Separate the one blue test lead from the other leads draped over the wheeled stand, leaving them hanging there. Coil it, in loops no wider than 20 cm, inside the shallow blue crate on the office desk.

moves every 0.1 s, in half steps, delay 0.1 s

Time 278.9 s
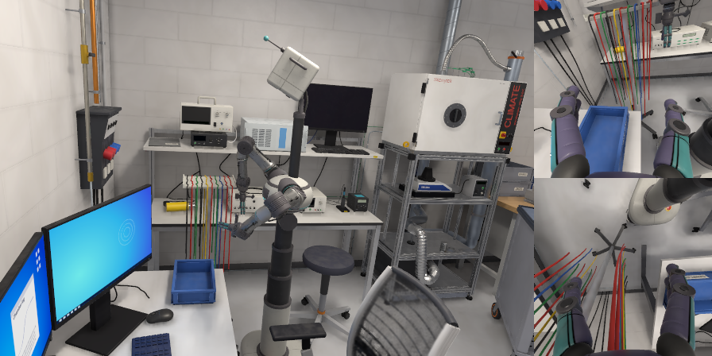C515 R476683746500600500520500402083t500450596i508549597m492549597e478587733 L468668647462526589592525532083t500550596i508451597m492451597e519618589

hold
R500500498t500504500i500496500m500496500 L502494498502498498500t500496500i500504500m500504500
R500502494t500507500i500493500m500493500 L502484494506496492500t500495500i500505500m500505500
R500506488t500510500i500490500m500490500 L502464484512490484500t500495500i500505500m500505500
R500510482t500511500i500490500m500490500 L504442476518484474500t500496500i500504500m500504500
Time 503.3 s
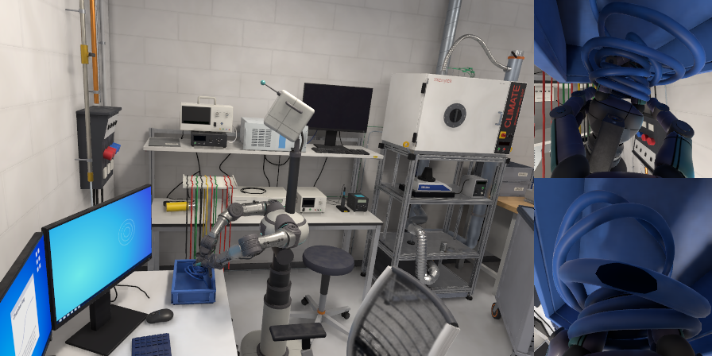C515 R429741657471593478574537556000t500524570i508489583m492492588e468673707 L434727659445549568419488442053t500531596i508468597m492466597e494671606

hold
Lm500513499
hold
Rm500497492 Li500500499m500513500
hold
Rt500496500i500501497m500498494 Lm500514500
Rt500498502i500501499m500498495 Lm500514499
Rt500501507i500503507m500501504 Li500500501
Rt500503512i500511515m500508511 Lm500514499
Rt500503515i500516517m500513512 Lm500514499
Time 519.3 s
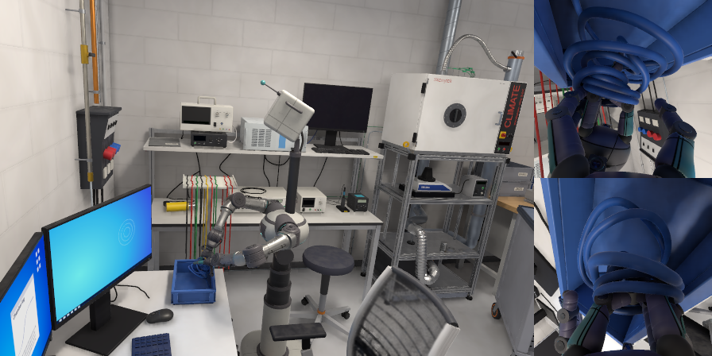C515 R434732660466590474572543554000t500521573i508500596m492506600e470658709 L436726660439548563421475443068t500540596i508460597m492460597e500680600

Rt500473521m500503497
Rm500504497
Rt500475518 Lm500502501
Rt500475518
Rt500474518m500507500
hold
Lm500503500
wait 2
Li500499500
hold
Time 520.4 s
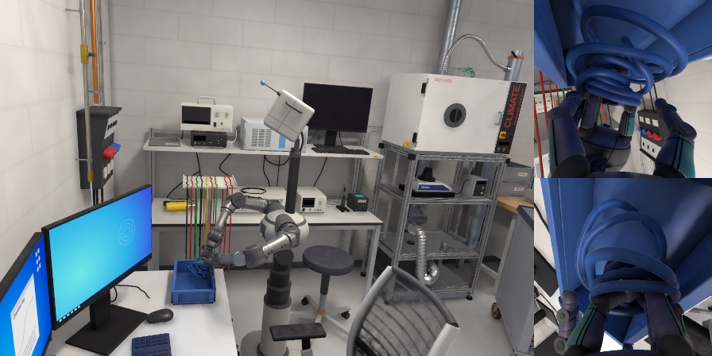C515 R434732660466590474572543554000t500518579i508498595m492500597e470658709 L436726660439548563421475443068t500540596i508461597m492460597e500680600

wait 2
R502494502
R502490502 Lm500503501
R502488502
R504486502
R506484504 Li500498501
R506482504 Lm500504500
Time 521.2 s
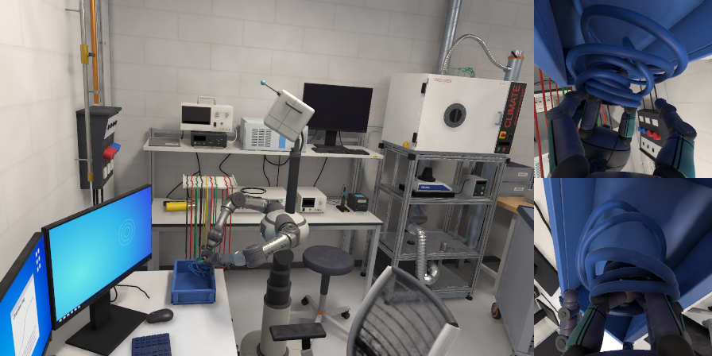C515 R434731660466590474572543554000t500518579i508498595m492500597e470657709 L436725660439548563421476443067t500540596i508462596m492460597e500680600

R506482504
R508482506
Li500498501
Lm500505501
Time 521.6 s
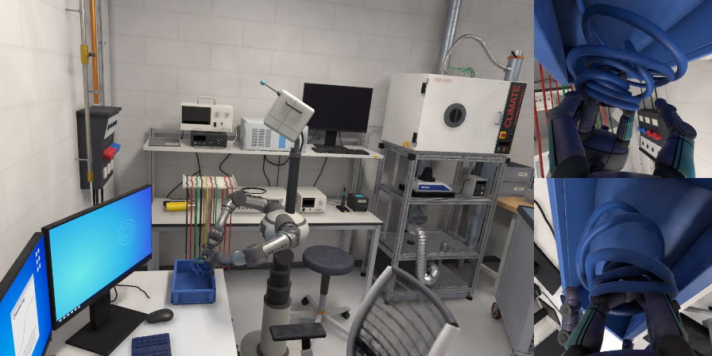C515 R435730661465590474572544554000t500517579i508498595m492500596e471655710 L436725660440548564421477443069t500540596i508461596m492459596e500679600

hold
Lm500506502
Lm500495501
Lm500494501
Lm500494500
Li500499501
Lm500499500
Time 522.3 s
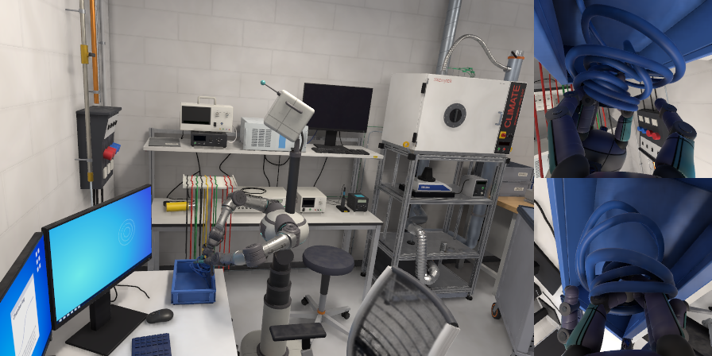C515 R435730661465590474572544554000t500517579i508498595m492500596e471655710 L436725660440548564421477443073t500540596i508460596m492452597e500679600

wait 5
R504490504
R506492504
R508492506
R510492508
R512492508
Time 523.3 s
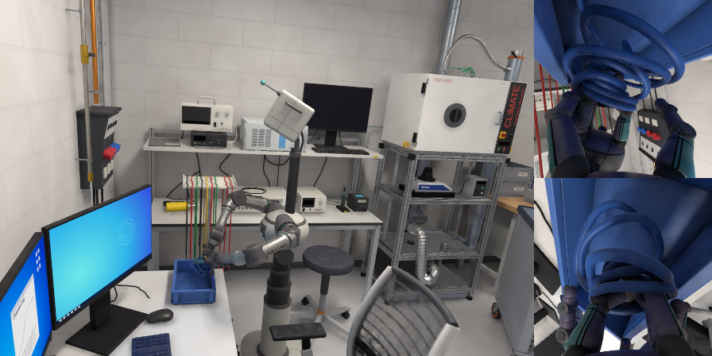C515 R435730661465590473572544553000t500517579i508498595m492500596e471655709 L436725660440548564421477443074t500540596i508458596m492451596e500679600

R514492510
R514490510
R512488510
R510488508
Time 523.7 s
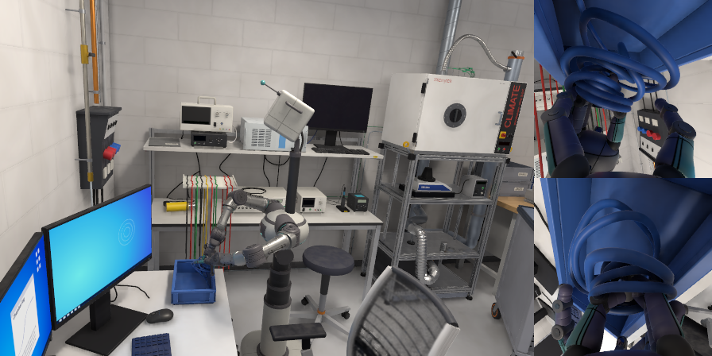C515 R437731662465590474572544553000t500517580i508498595m492499596e472653709 L436725660440548564421477443079t500540596i508453595m492445594e500680600

hold
R508490506
hold
hold
R500492500 L498508494
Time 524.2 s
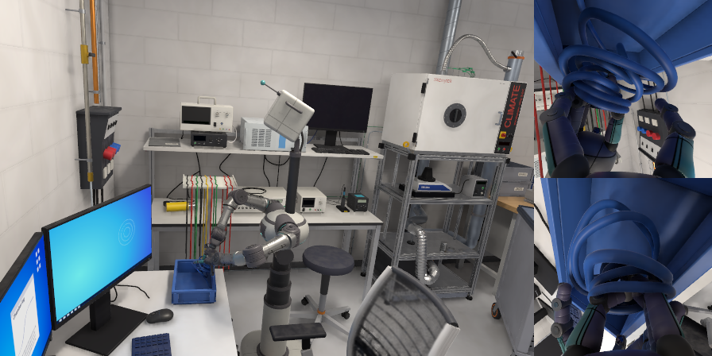C515 R437730663465590474572544553000t500516580i508498595m492499596e472653709 L436725660440548564421477443081t500540596i508452594m492444593e500680600

R494494496 L500506492
R490496494 L506502486
R488498492 L512496482
R486500496 L518492480
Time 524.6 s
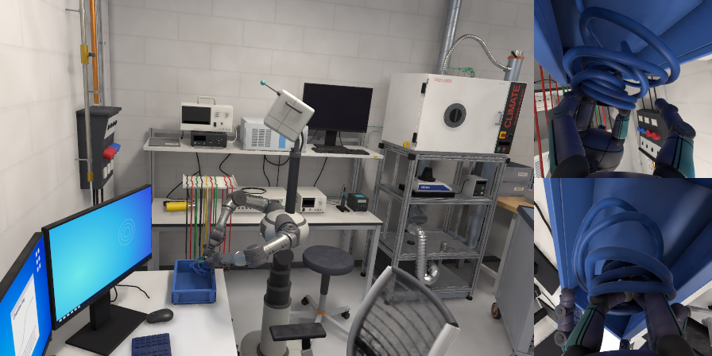C515 R435731660466590473573543553000t500516580i508498595m492499596e470656709 L437724658439548563422476443073t500540596i508461598m492451596e501679599

R484500498 L520490478
R480502498 L522490480
R484502492 L518488486
R484502488 L514490490
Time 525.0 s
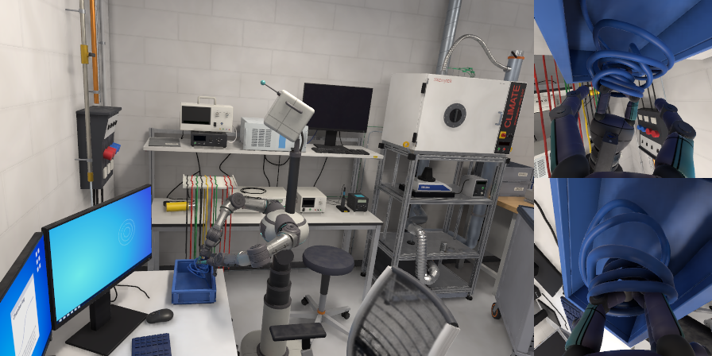C515 R432731659466590474573543554000t500516580i508498595m492499596e469660710 L440722654439548563422475443073t500540596i508459598m492451597e505676596

R482500486 L512490492
R482500484 L508494494
R480500486 L504498498
R480500486 L502498498
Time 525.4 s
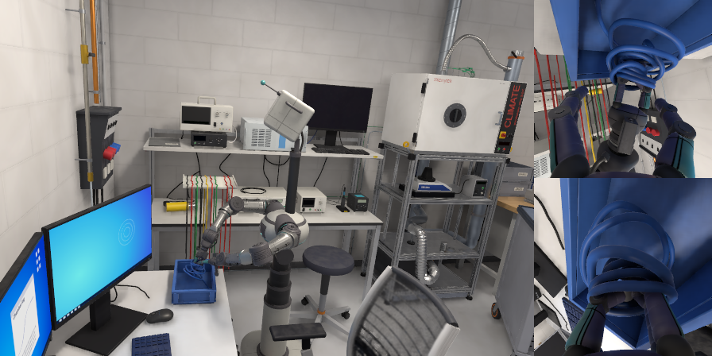C515 R427731655466590474573543554000t500516580i508498595m492499596e468666708 L442721653439548563422475443073t500540596i508459597m492451597e507674595

R482500488
R490500492
hold
hold
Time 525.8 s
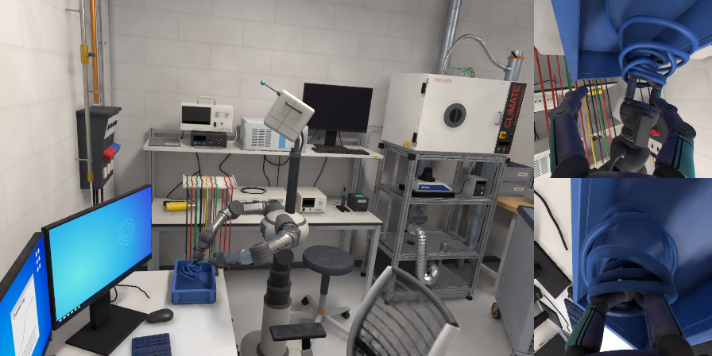C515 R425732654466590474573543554000t500516580i508498595m492499596e469670707 L442721653439548563422475443073t500540596i508459597m492451597e507674595

hold
Ri500516502m500516501
Ri500519502m500519502
Ri500526505m500526504
Ri500527506m500527505
Ri500527505m500527504
hold
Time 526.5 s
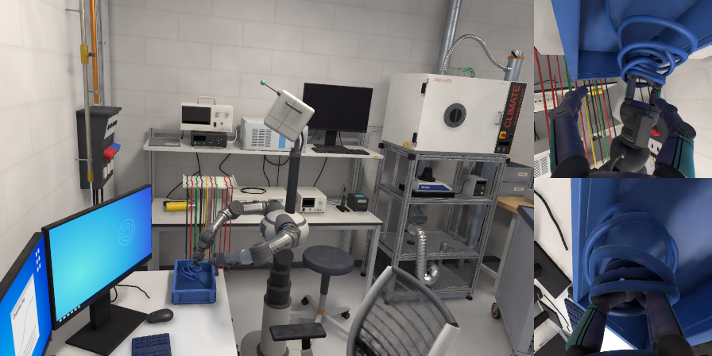C515 R425732654466590474573543554000t500517580i508500596m492501597e469670707 L442721653439548563422475443073t500540596i508459597m492451597e507674595

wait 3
Rt500472517i500527504m500527503
Rt500463520i500533504m500532504
Rt500449520i500541503m500540502
Rt500441519i500546501m500545501
Rt500434516i500546499m500546499
Rt500437517i500545498
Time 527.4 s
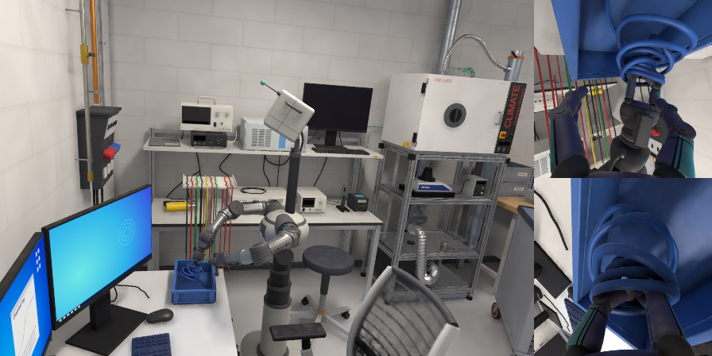C515 R425732654466590474573543554000t500518581i508504599m492505599e469670706 L442721653439548563422475443073t500540596i508459597m492451597e507674595

Rt500432515i500547494m500547494
Rt500435516i500553489m500553489
Rt500432516i500559484m500559484
Rt500433517i500564478m500563478
Rt500435517i500564475m500564475
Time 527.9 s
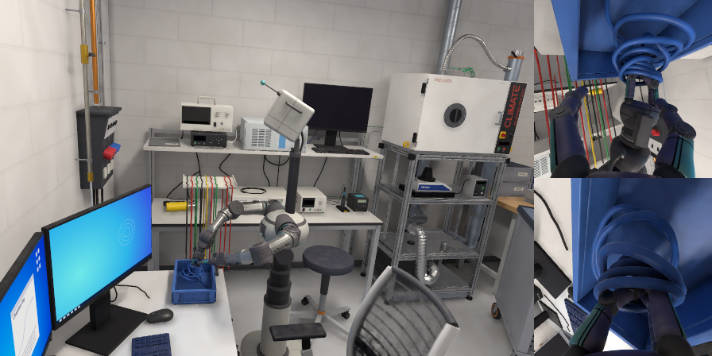C515 R425732654466590474573543554000t500523581i508513602m492513602e469670706 L442721653439548563422475443073t500540596i508459597m492451597e507674595

Rt500432517i500561473m500560473
Rt500430517i500559472
Rt500432501i500532476m500524480
Rt500421495i500522481m500517485
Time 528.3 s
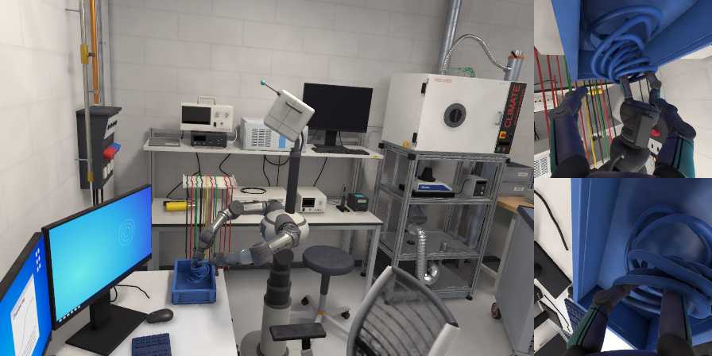C515 R425732654466590474573543554031t500513590i508553596m492558593e469670706 L442721653439548563422475443073t500540596i508459597m492451597e507674595

Rt500417491i500520483m500514487
Rt500416490i500518485m500512489
Ri500516486m500510490
Ri500514487m500508491
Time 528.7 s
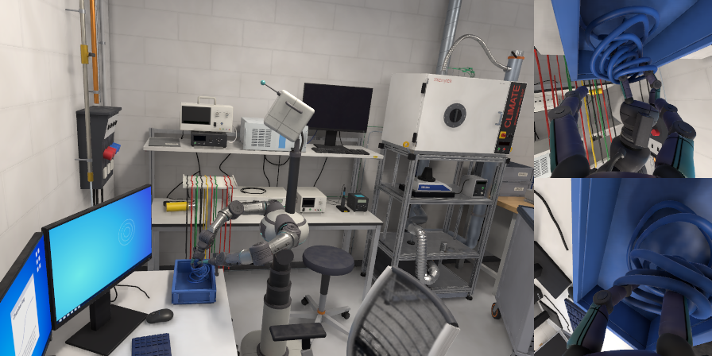C515 R425732654466590474572543554031t500512592i508552596m492557594e469670706 L442721653439548563422475443073t500540596i508459597m492451597e507674595

Ri500514488m500508491
Ri500513489m500507492
Ri500512489m500507491
Ri500514488
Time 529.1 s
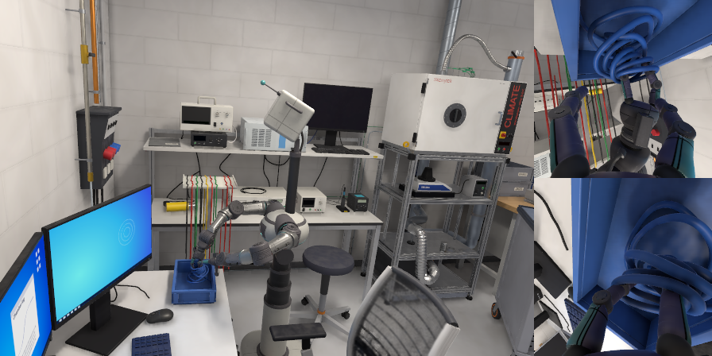C515 R425732654466590474573543554024t500510593i508543600m492547598e469670706 L442721653439548563422475443073t500540596i508459597m492451597e507674595

Rm500516489
Ri500523487m500520489
Ri500524488m500521490
Rt500416489i500525487m500521490
Ri500526486m500521489
Ri500527485m500520489
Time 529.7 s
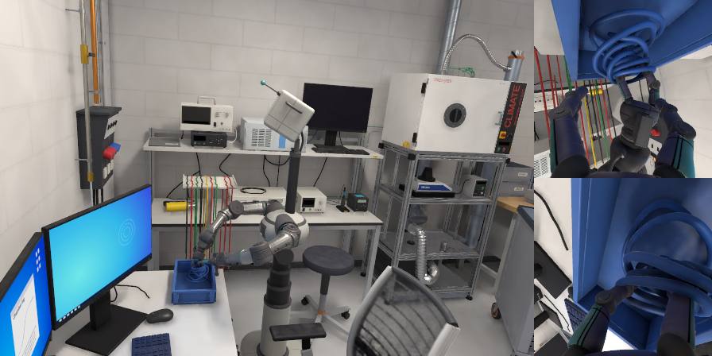C515 R425732654466590474573543554020t500514592i508542598m492547596e469670706 L442721653439548563422475443073t500540596i508459597m492451597e507674595

Rt500416490i500528484m500520489
Ri500528484
Ri500527483m500519489
Rt500417490i500526483
Ri500525483
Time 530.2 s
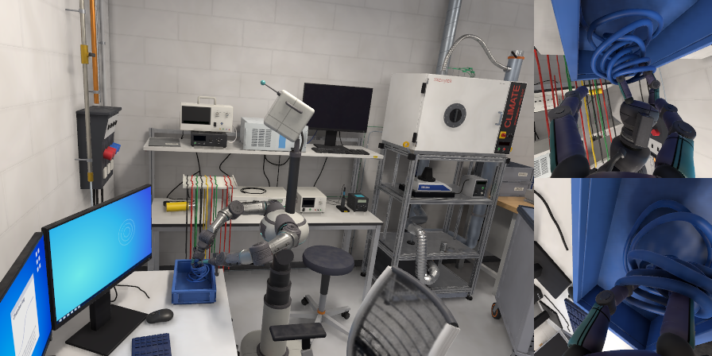C515 R425732654466590474573543554024t500514592i508547597m492551596e469670706 L442721653439548563422475443073t500540596i508459597m492451597e507674595

Rm500516490
Ri500524483
Ri500522483m500514491
Rt500418491i500521484
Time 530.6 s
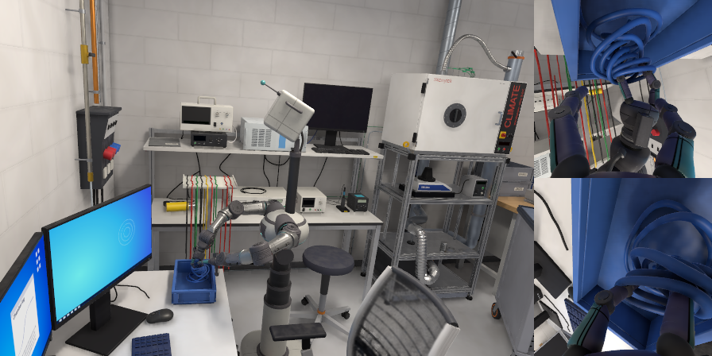C515 R425732654466590474572543554028t500513591i508552596m492552596e469670706 L442721653439548563422475443073t500540596i508459597m492451597e507674595

Ri500519485m500513492
Rm500512492
Rt500419492m500512493
Rm500510493
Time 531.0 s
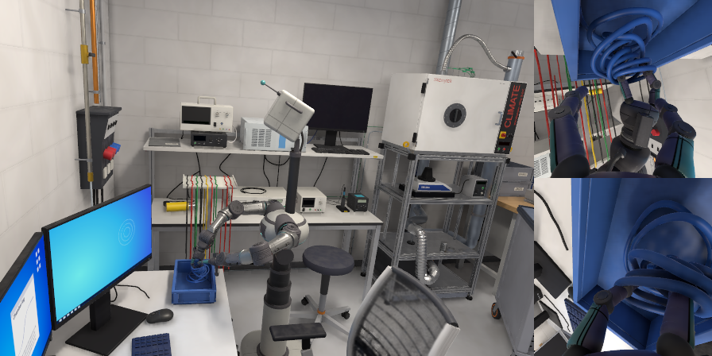C515 R425732654466590474573543554027t500512591i508548597m492552596e469670706 L442721653439548563422475443073t500540596i508459597m492451597e507674595

Rm500511493
Rm500510494
Rm500510494
hold
Ri500522484m500508494
Rm500509494
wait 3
Ri500524484
hold
Ri500524484
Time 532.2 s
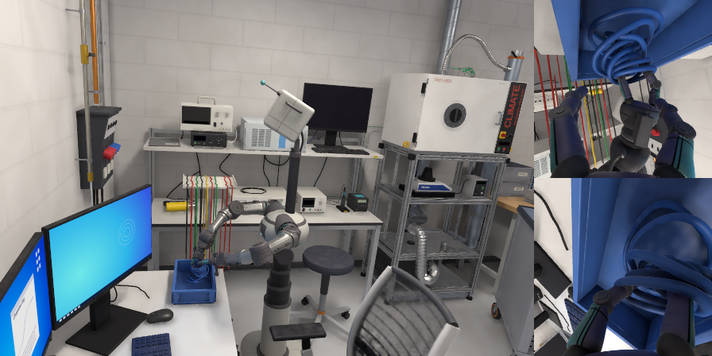C515 R425732654466590474573543554025t500512591i508547597m492549597e469670706 L442721653439548563422475443073t500540596i508459597m492451597e507674595

Ri500523484
hold
hold
Ri500521484
hold
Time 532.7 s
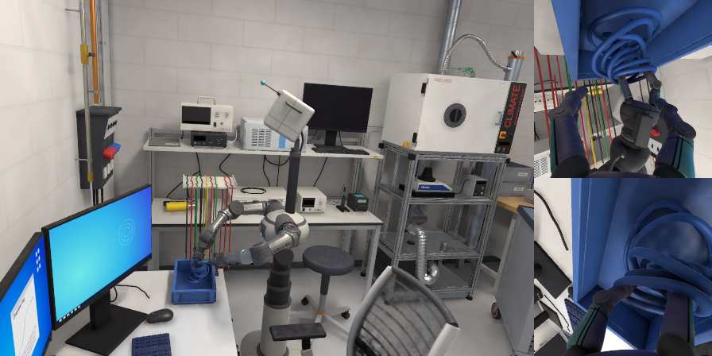C515 R425732654466590474573543554026t500512592i508550597m492549597e469670706 L442721653439548563422475443073t500540596i508459597m492451597e507674595

Ri500521485
hold
Ri500523484
hold
hold
hold
Rm500512493
hold
hold
hold
Ri500524483
hold
Rm500513493
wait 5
Ri500525483m500511494
hold
Rm500510494
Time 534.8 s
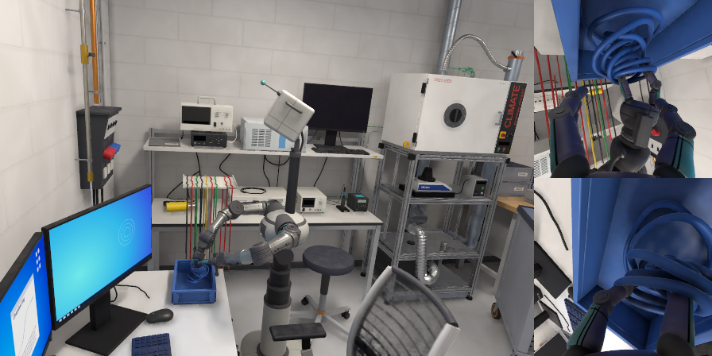C515 R425732654466590474573543554026t500512592i508548597m492551597e469670706 L442721653439548563422475443073t500540596i508459597m492451597e507674595

hold
Ri500521483m500510493
Ri500521484
Ri500521484
